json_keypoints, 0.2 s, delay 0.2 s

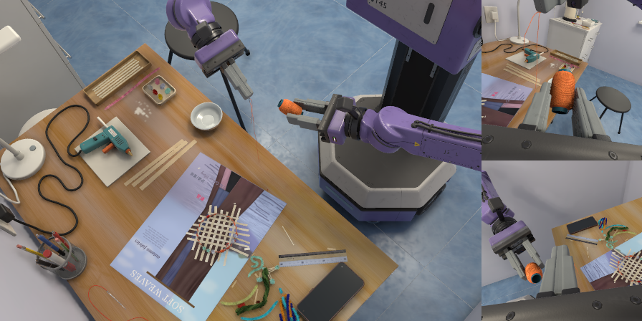R 540 -80 314, 11 90 -43, 99 -15 -7, 0. L 461 -14 221, 37 -90 -22, -92 -38 3, 31. Camera 866 398 1103, -24 -41 -88, -73 67 -12
{"right": {"points": [526.9, -187.1, 366.0, 530.0, -78.1, 315.0, 549.7, -81.1, 313.6]}, "left": {"points": [416.7, 94.9, 247.4, 437.1, -23.4, 222.0, 484.2, -4.0, 220.7]}}

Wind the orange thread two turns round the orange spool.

{"right": {"points": [528.6, -208.6, 385.1, 502.5, -95.0, 354.9, 522.3, -92.3, 354.4]}, "left": {"points": [416.7, 86.2, 248.0, 432.2, -31.4, 227.2, 451.8, -27.1, 227.1]}}
